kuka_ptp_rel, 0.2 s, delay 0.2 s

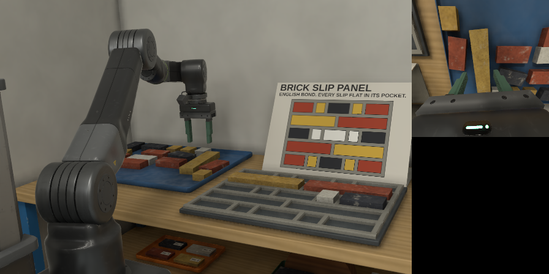R joints -18 61 35 0 84 13, 753 155 97, -1 0 -100, -9 100 0, 61. Torso joints 429. Base. Camera -540 -657 440, 83 51 -22, 51 -86 -6

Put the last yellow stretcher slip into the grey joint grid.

; hold
